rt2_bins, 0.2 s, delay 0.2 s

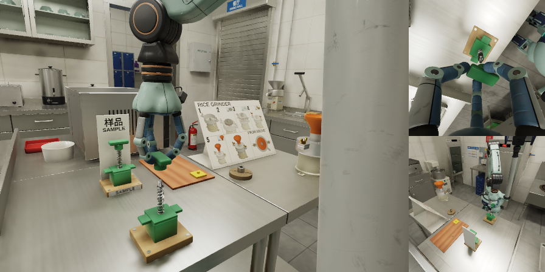R 289 258 200, 0 0 -100, -99 -14 0, 28, tips 0 -22 146, 19 11 146, -18 11 146. Base. Camera -150 365 356, 87 -42 -24, -43 -90 4

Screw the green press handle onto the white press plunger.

0 129 128 114 128 128 130 231 128 128 128 128 128 128 128 128 128 128 128 128
